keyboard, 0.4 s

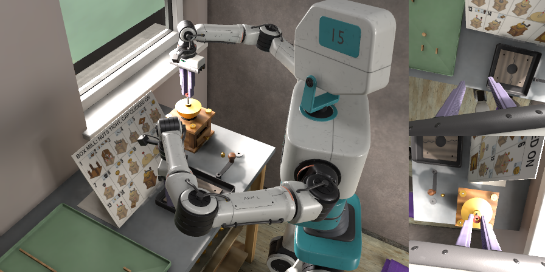R -62 987 1416, 0 100 0, -83 0 55, 19. L -91 1017 919, 0 100 0, 19 0 98, 61. Base. Camera 1215, 0 65 76, 100 0 0

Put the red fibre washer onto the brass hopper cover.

R> f8 x19
